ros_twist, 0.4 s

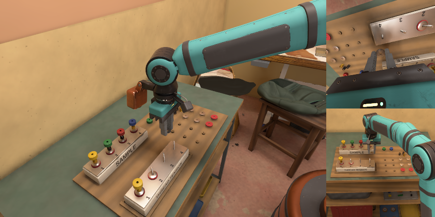R 797 70 839, 0 -1 -100, 28 96 -1, 25. Camera 646 530 1279, 27 -76 -59, -95 -30 -4

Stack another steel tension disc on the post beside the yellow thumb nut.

twist: {linear: {x: 0.010, y: 0.213, z: -0.003}, angular: {x: 0.00, y: 0.00, z: 0.00}}
gripper: {position: 0.000}
